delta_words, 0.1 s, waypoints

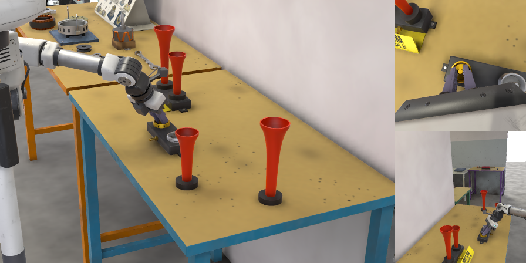R -101 776 1816, 37 82 44, 77 0 -64, 16. Base. Camera 826, 0 41 91, 100 -1 0

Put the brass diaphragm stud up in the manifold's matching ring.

R up 4 tipaway 0 B500500500
